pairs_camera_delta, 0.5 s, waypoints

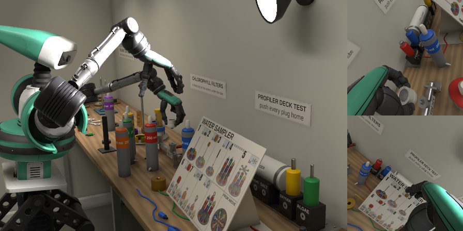R -44 -75 1340, 4 97 23, 91 -13 39, 96, tips 15 -12 123, 21 106 124, 4 106 125, -13 107 122, -28 104 102. L -7 27 1801, 4 97 24, -93 -6 36, 30, tips 15 -23 124, 24 -67 125, 6 -69 125, -10 -43 56, -22 -42 51. Base. Camera 623, -4 -97 -23

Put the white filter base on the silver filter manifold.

R: position x=+1 y=+0 z=+0 | L: position x=+1 y=+34 z=+8 rotation rx=+0.9 ry=+0.2 rz=-1.2 grip=-15 thumb thumb_x=+2 thumb_y=-21 thumb_z=-5 index index_x=-2 index_y=+11 index_z=-3 middle middle_x=+0 middle_y=+10 middle_z=-3 ring ring_x=+0 ring_y=+0 ring_z=+0 little little_x=+0 little_y=+0 little_z=+0 | base forward=+0 left=-1 turn_left=+0.0
